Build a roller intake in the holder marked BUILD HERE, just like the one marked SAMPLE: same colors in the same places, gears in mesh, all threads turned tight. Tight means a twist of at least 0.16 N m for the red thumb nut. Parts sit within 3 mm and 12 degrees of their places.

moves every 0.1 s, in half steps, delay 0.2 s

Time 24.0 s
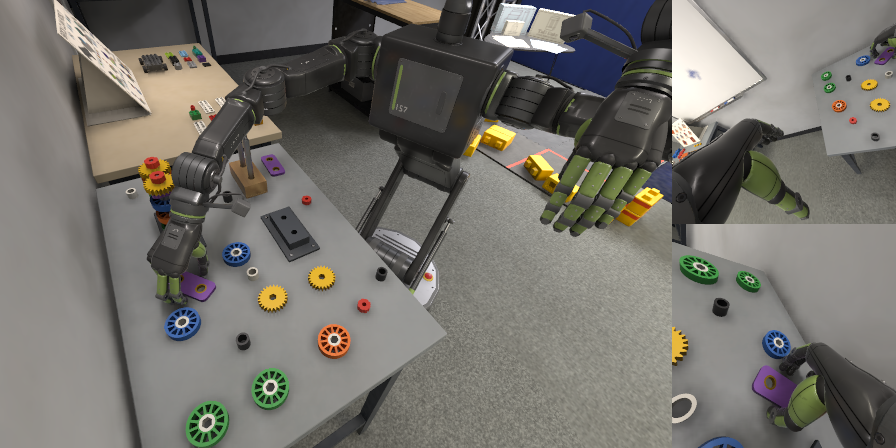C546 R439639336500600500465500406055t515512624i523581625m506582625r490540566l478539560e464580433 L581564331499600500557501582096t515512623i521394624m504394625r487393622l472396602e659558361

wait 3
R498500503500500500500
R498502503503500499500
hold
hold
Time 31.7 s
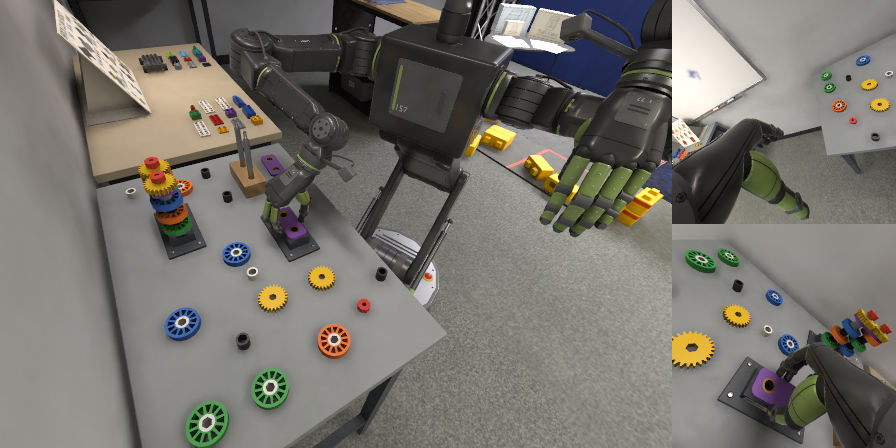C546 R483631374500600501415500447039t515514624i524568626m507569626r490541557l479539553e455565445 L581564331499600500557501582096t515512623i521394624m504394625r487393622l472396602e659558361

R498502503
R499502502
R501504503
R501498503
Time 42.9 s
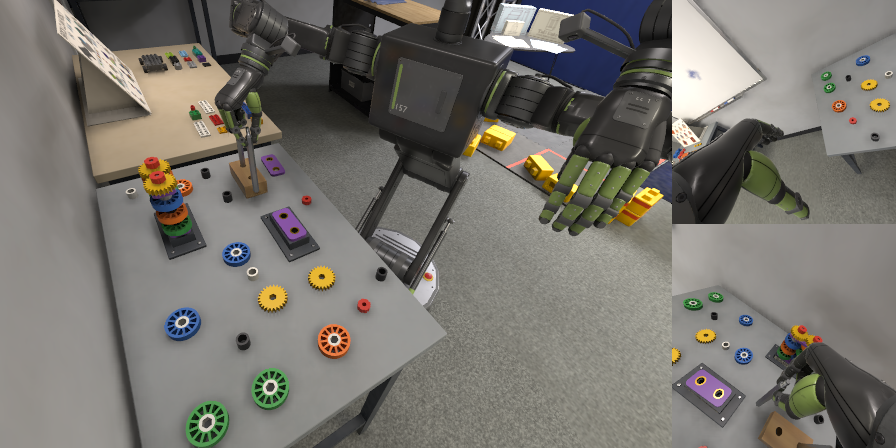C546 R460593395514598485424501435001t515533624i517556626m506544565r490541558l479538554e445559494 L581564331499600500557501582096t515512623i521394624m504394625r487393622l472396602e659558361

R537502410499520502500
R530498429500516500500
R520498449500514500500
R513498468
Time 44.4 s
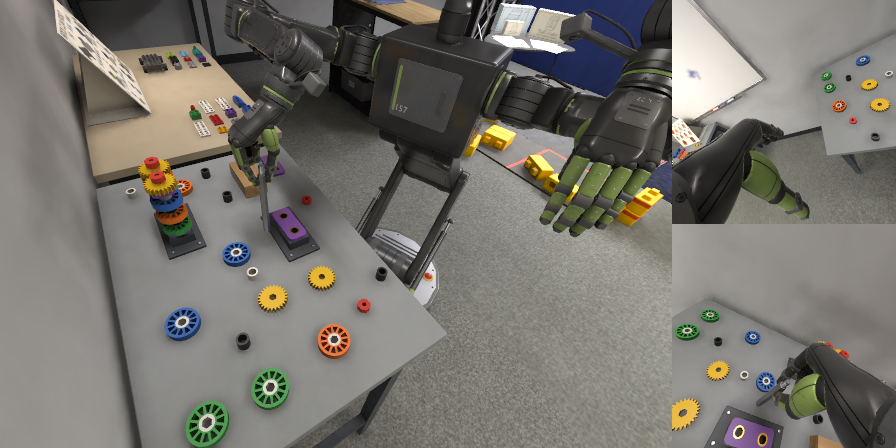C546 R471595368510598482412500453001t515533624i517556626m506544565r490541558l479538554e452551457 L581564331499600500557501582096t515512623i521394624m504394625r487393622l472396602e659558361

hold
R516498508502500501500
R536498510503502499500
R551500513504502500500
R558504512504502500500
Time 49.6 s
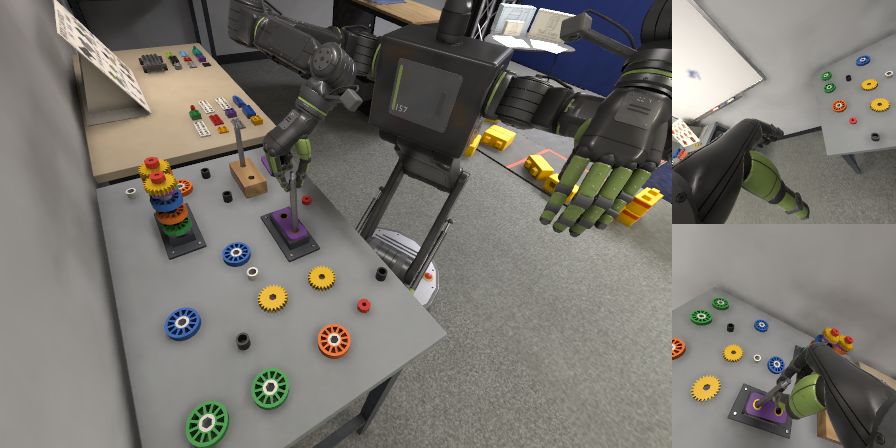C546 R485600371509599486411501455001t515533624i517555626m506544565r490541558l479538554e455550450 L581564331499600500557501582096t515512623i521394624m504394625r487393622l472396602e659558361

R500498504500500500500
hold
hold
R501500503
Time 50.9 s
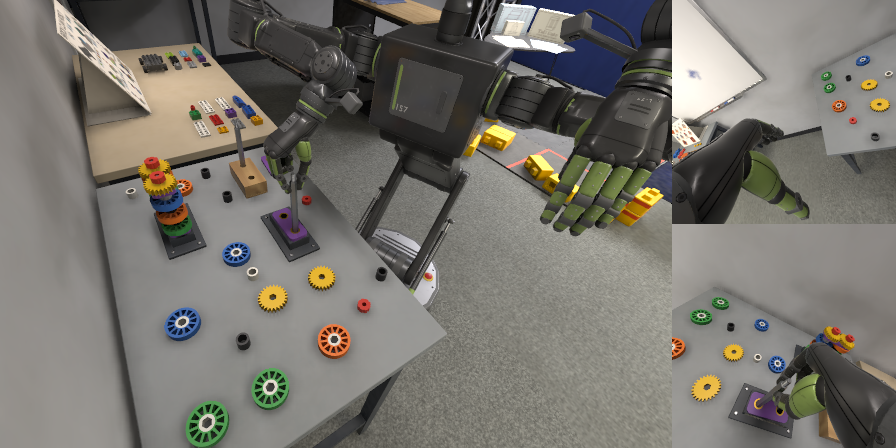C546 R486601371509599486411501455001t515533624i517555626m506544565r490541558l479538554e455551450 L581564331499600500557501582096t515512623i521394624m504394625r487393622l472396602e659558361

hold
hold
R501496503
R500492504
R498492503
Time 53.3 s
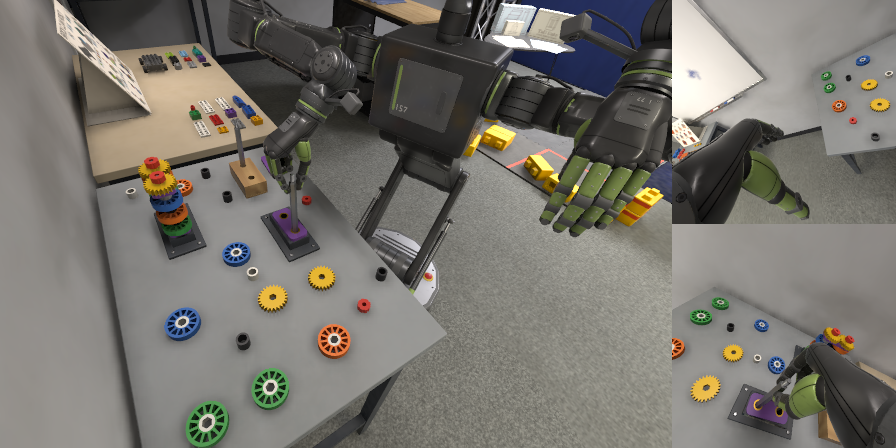C546 R485601371508599486411501455001t515533624i517555626m506544565r490541558l479538554e455551450 L581564331499600500557501582096t515512623i521394624m504394625r487393622l472396602e659558361

R493462493
R484472483
R476488471499500497500
R467500461
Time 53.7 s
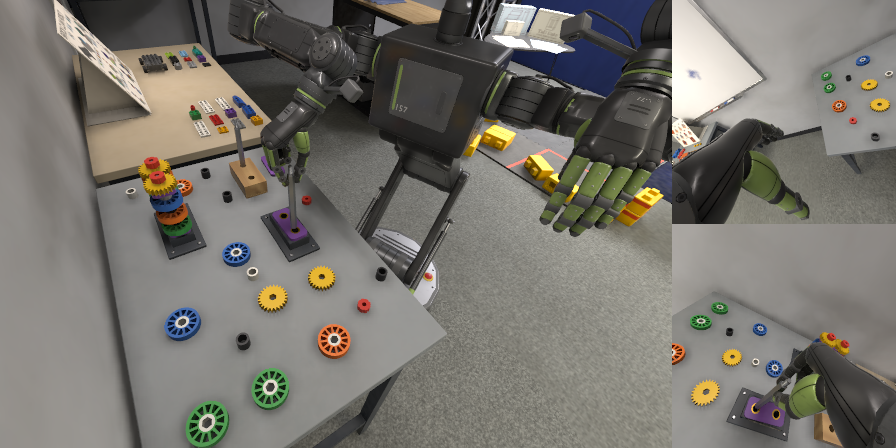C546 R484595369508599485411501455001t515533624i517555626m506544565r490541558l479538554e456549450 L581564331499600500557501582096t515512623i521394624m504394625r487393622l472396602e659558361

R469504462
R477502472
R486498484
R491498492
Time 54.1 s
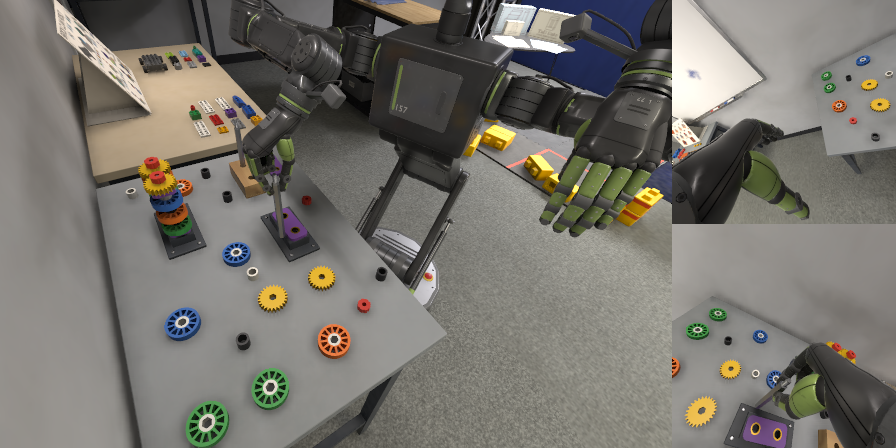C546 R478595361509599486411502455001t515533624i517555626m506544565r490541558l479538554e457550447 L581564330499600500557501582096t515512623i521394624m504394625r487393622l472396602e659558361

hold
hold
hold
R510496518499496502500
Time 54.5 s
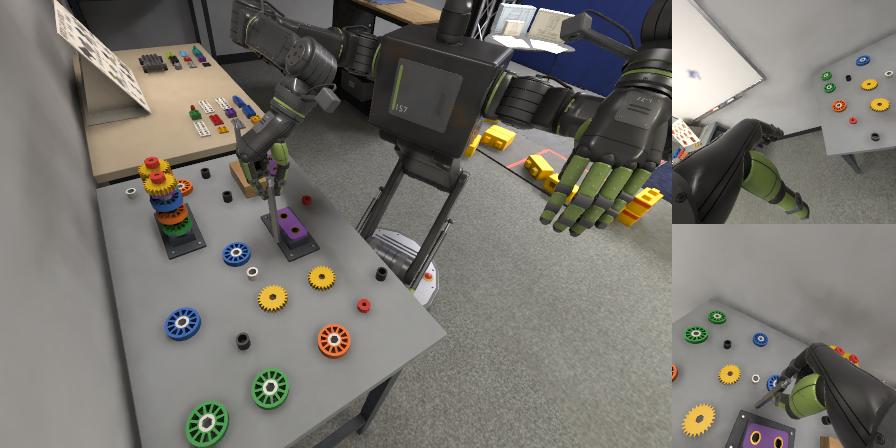C546 R477595359509599486411502455001t515533624i517555626m506544565r490541558l479538554e458551446 L581564331499600500557501582096t515512623i521394624m504394625r487393622l472396602e659558361

R522498532498494503500
R531498545498492503500
R535502550498492503500
R529506541498494503500
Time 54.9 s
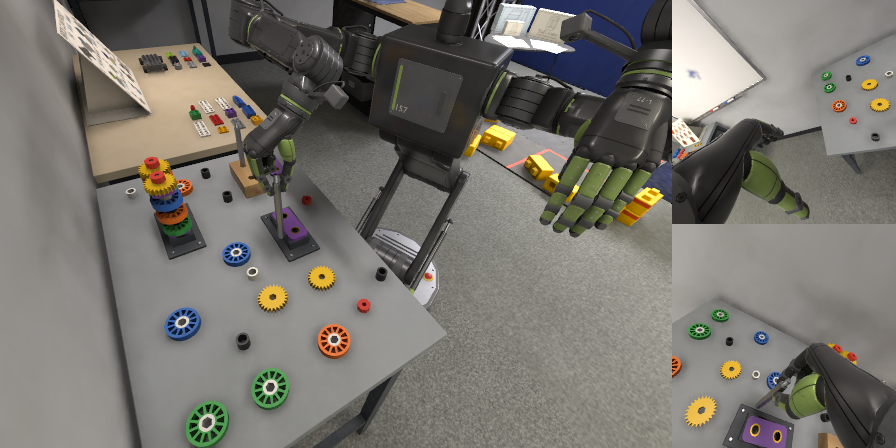C546 R480595363508599485412500452001t515533624i517555626m506544565r490541558l479538554e457550448 L581564330499600500557501582096t515512623i521394624m504394625r487393622l472396602e659558361

R520508529499496502500
R509506515
hold
hold
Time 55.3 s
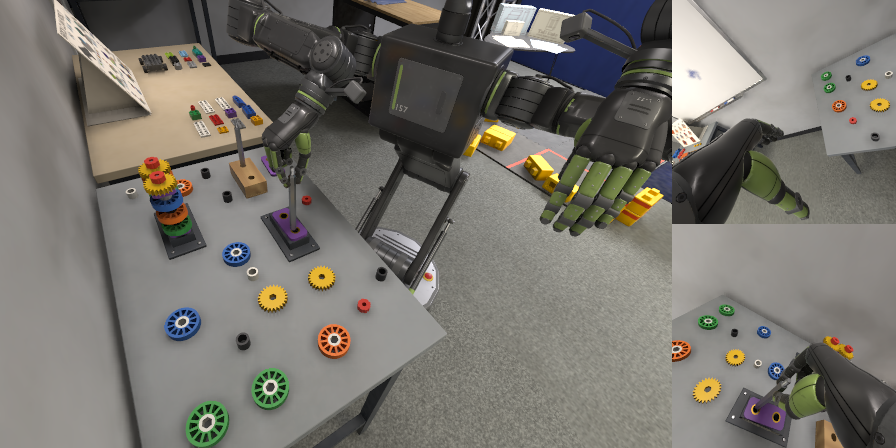C546 R485597371507598484414497449001t515533624i517555626m506544565r490541558l479538554e455550452 L581564331499600500557501582096t515512623i521394624m504394625r487393622l472396602e659558361

hold
hold
R501502503
R502506501
R502510501
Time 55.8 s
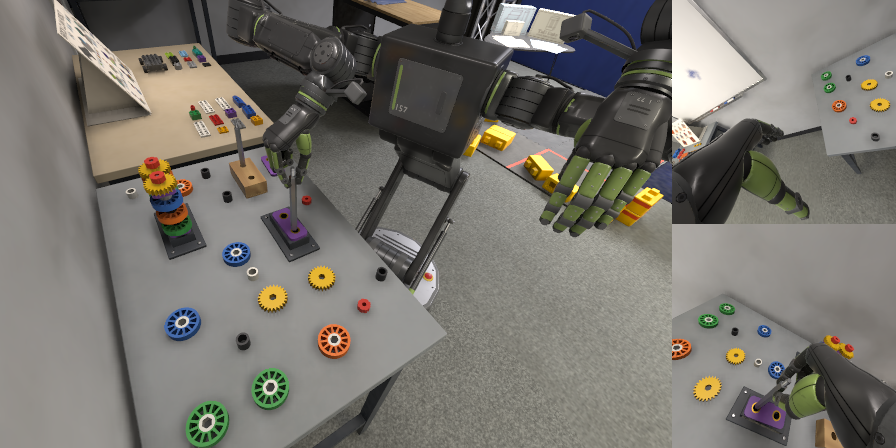C546 R485597371507598484414498449001t515533624i517555626m506544565r490541558l479538554e455550452 L581564331499600500557501582096t515512623i521394624m504394625r487393622l472396602e659558361

R501510503
R500510504
R499498502
R499496502
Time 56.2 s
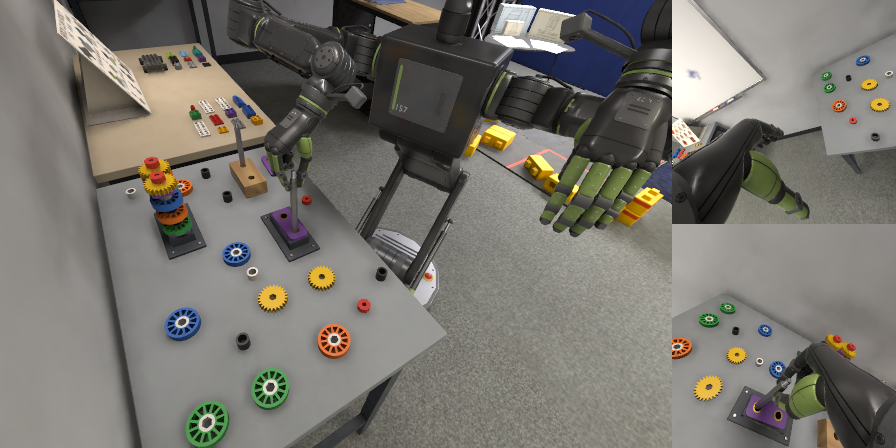C546 R486599370507598484414497449001t515533624i517555625m506544565r490541558l479538554e455551451 L581564331499600500557501582096t515512623i521394624m504394625r487393622l472396602e659558361

hold
hold
hold
hold
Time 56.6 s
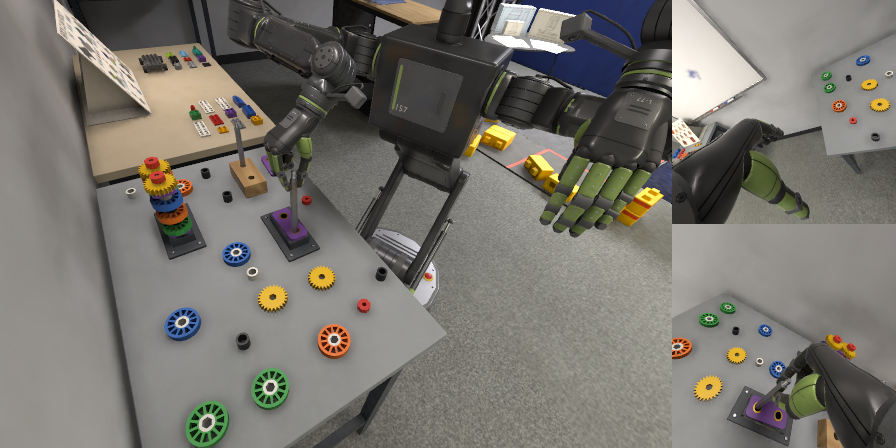C546 R486599370507598484414498449001t515533624i517555626m506544565r490541558l479538554e455551451 L581564330499600500557501582096t515512623i521394624m504394625r487393622l472396602e659558361

R498496503
R497482501
R493466496
R480474479
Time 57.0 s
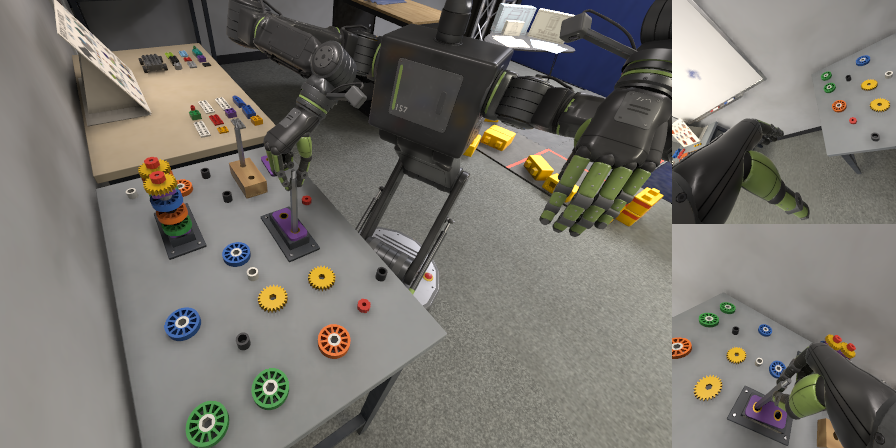C546 R486598371507599484414498449001t515533624i517555626m506544565r490541558l479538554e455551451 L581564331499600500557501582096t515512623i521394624m504394625r487393622l472396602e659558361

R468490464
R464502459502500501500
R467502461
R478500475
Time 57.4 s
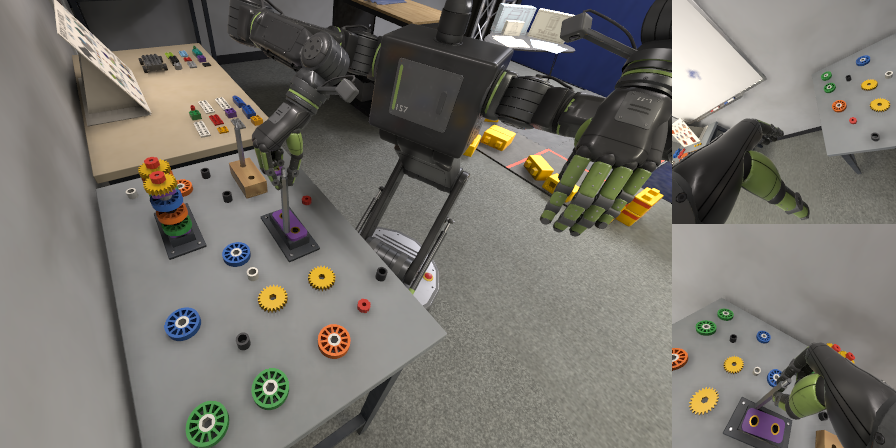C546 R481595364507599485414498449001t515533624i517555626m506544565r490541558l479538554e456550450 L581564331499600500557501582096t515512623i521394624m504394625r487393622l472396602e659558361

R487498487
hold
hold
hold
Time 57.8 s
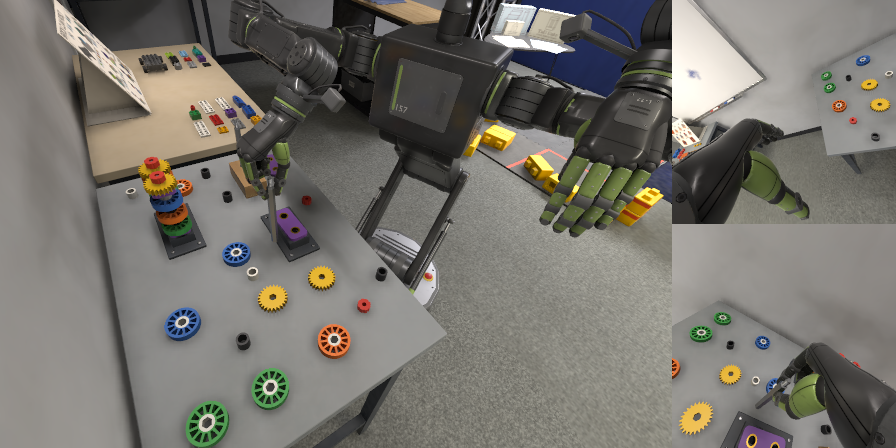C546 R476595359506599485414498449001t515533624i517555626m506544565r490541558l479538554e457551447 L581564330499600500557501582096t515512623i521394624m504394625r487393622l472396602e659558361

hold
R509498515498502499500
R521498531
R531498545499502502500
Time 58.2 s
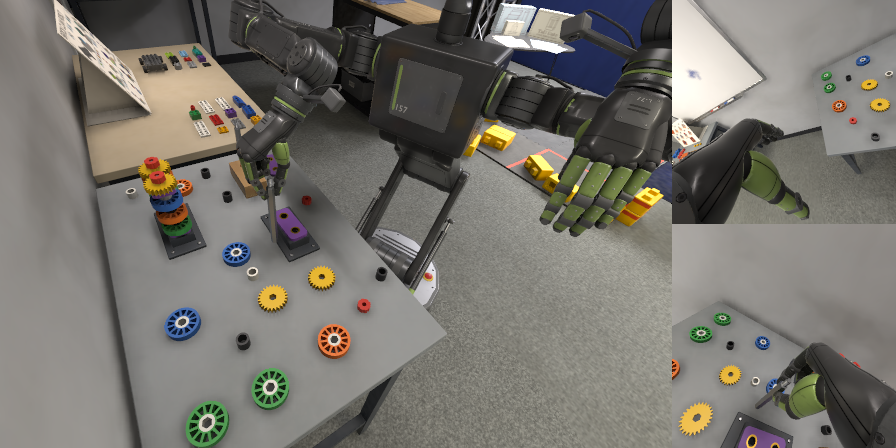C546 R477595359506599485414498449001t515533624i517555626m506544565r490541558l479538554e457551447 L581564330499600500557501582096t515512623i521394624m504394625r487393622l472396602e659558361

R535502550
R530508542500502500500
R520510529
R509506515
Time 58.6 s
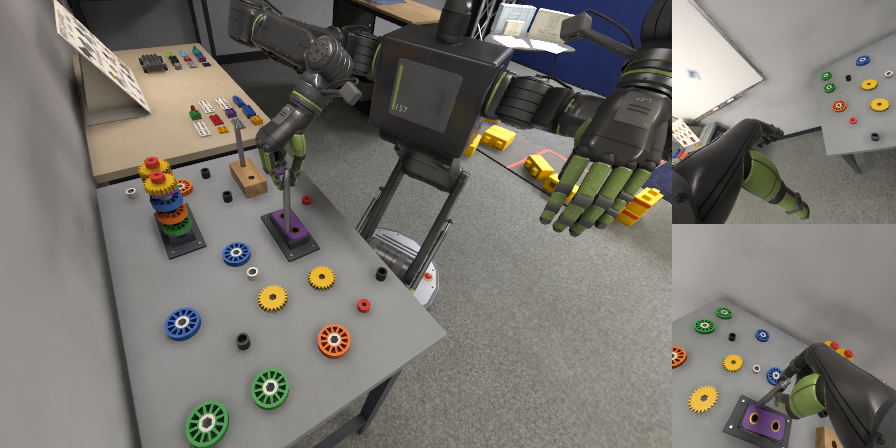C546 R484596368505598484414497450001t515533624i517555626m506544565r490541558l479538554e456550450 L581564331499600500557501582096t515512623i521394624m504394625r487393622l472396602e659558361

hold
hold
hold
R501500503
R501506503502500501500
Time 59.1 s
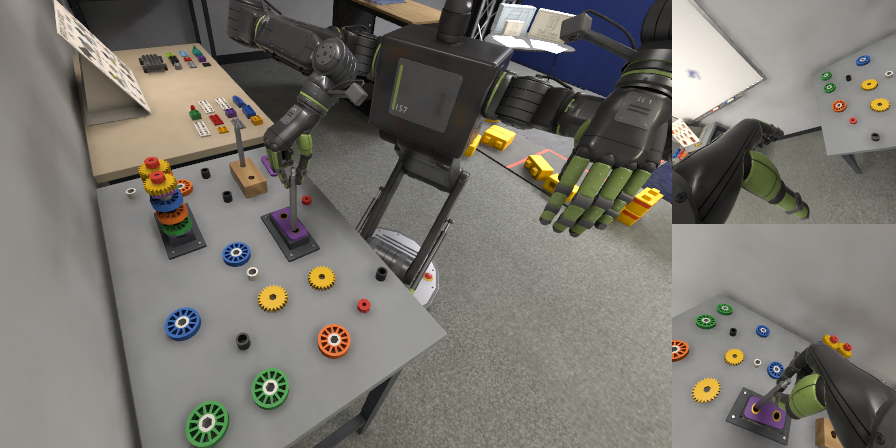C546 R485597371506599484413497451001t515533624i517555626m506544565r490541558l479538554e455550451 L581564330499600500557501582096t515512623i521394624m504394625r487393622l472396602e659558361

R501510503
R498510503
R498508503
R501498503
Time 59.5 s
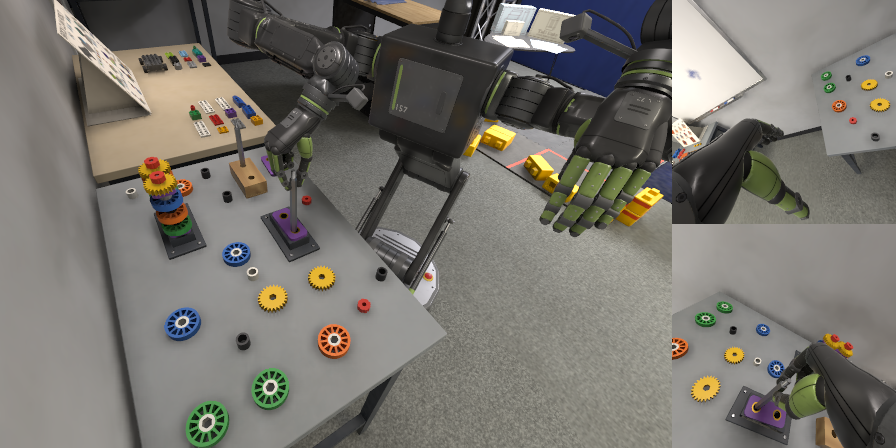C546 R486599371505599485413497450001t515533624i517555626m506544565r490541558l479538554e455551450 L581564331499600500557501582096t515512623i521394624m504394625r487393622l472396602e659558361

hold
R499498502
R498498503
hold
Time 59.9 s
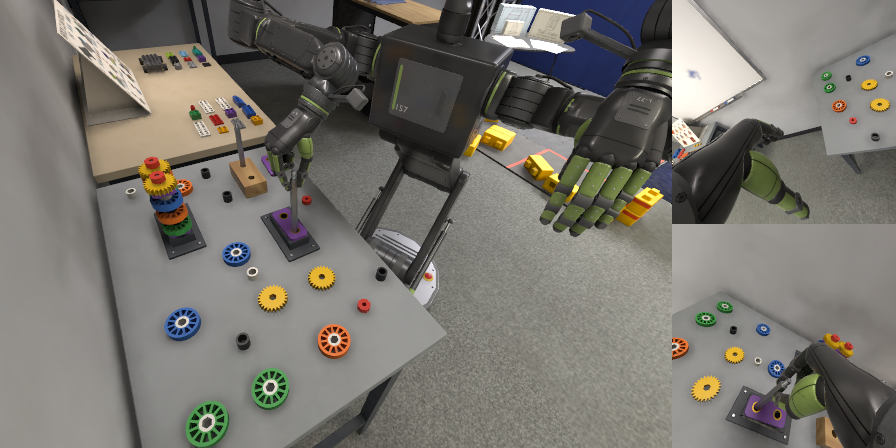C546 R486599371505599485413497450001t515533624i517555626m506544565r490541558l479538554e455551450 L581564330499600500557501582096t515512623i521394624m504394625r487393622l472396602e659558361

hold
R498494503
R499492502
R498492503
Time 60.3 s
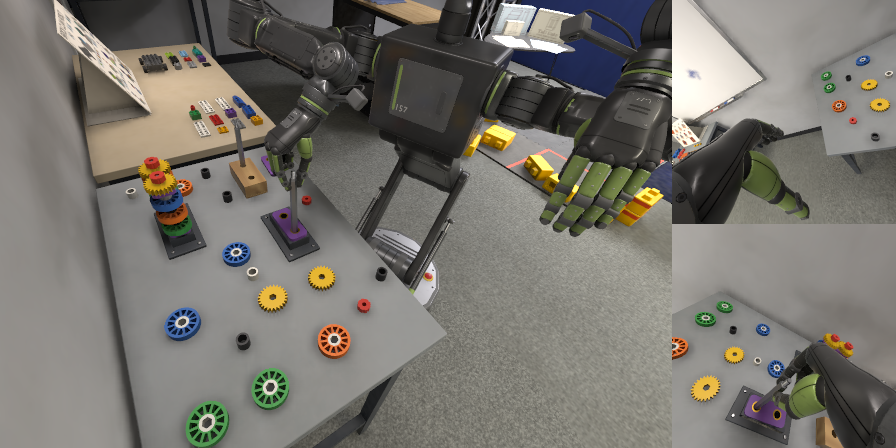C546 R486599371505599485413497450001t515533624i517555626m506544565r490541558l479538554e455551450 L581564331499600500557501582096t515512623i521394624m504394625r487393622l472396602e659558361

R500494504498502499500
R500494504
hold
hold
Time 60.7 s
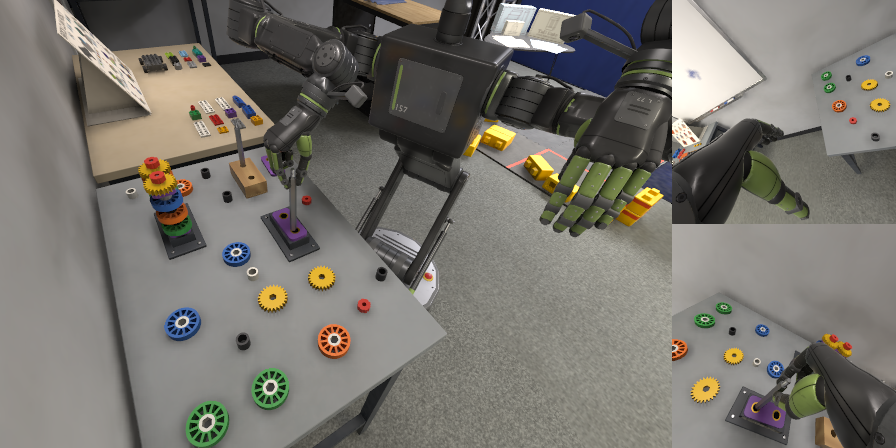C546 R485598371506599484413497451001t515533624i517555626m506544565r490541558l479538554e455551451 L581564331499600500557501582096t515512623i521394624m504394625r487393622l472396602e659558361

hold
R499502502500498500500
R499506502
R498508503
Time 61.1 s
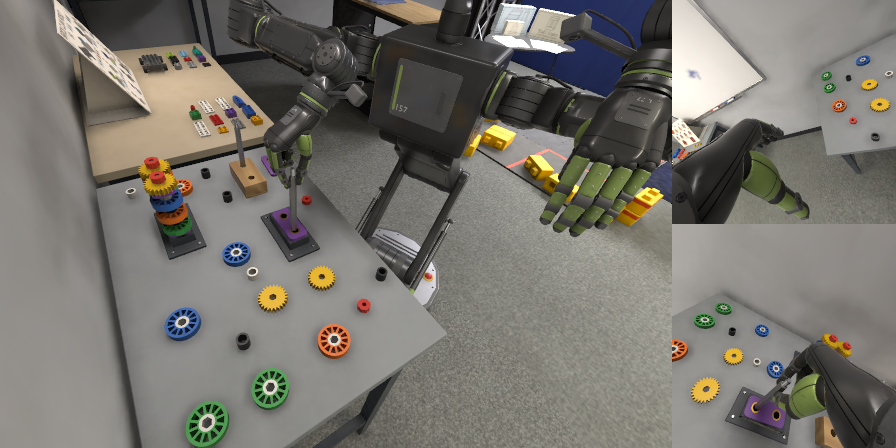C546 R485598371506599484413497451001t515533624i517555626m506544565r490541558l479538554e455550451 L581564331499600500557501582096t515512623i521394624m504394625r487393622l472396602e659558361

R501510503
R501512503
R498498503
R498496503
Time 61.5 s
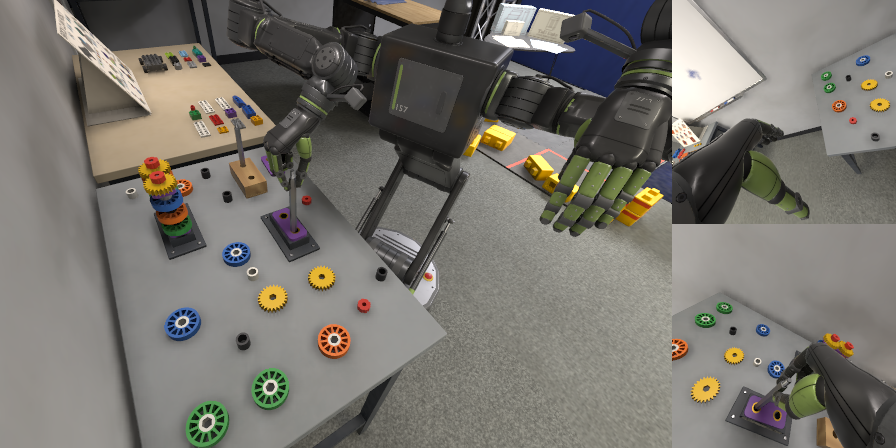C546 R485599371506599484413497451001t515533624i517555625m506544565r490541558l479538554e455551451 L581564331499600500557501582096t515512623i521394624m504394625r487393622l472396602e659558361

hold
hold
hold
hold
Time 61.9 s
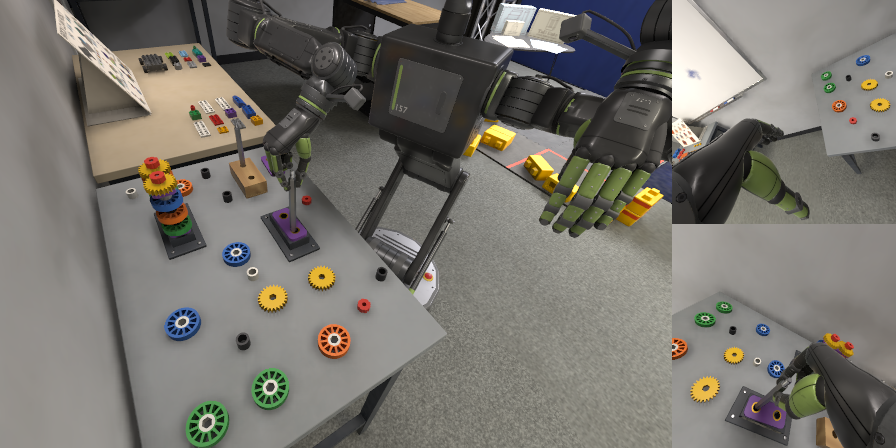C546 R485599371506599484413497451001t515533624i517555625m506544565r490541558l479538554e455551451 L581564330499600500557500582096t515512623i521394624m504394625r487393622l472396602e659558361

R501494503
R499492502
R502492501502500501500
R505494503
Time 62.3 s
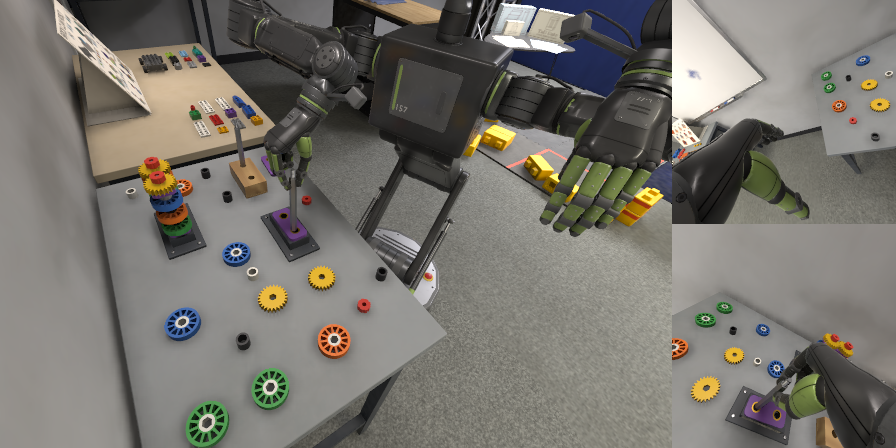C546 R485598371506599484413497450001t515533624i517555625m506544565r490541558l479538554e455551451 L581564331499600500557501582096t515512623i521394624m504394625r487393622l472396602e659558361

R505496503
hold
hold
hold
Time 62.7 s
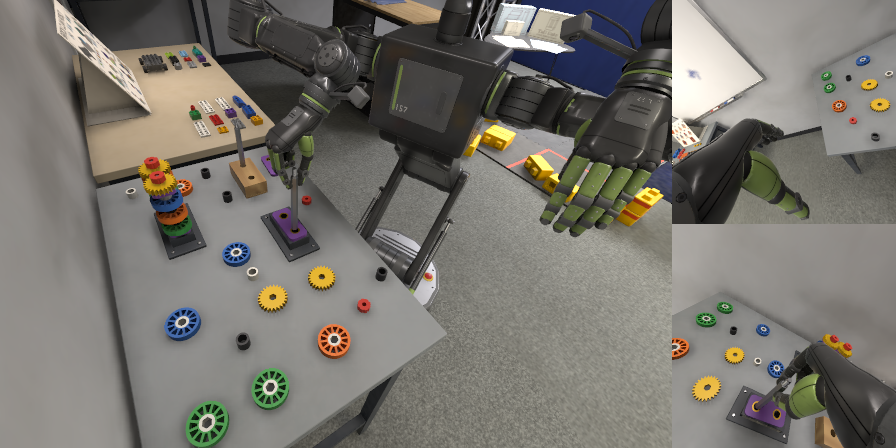C546 R486598371505599485413497450001t515533624i517555625m506544565r490541558l479538554e456550450 L581564330499600500557501582096t515512623i521394624m504394625r487393622l472396602e659558361

R498500503
R498504503498500499500
R498508503
R498510503
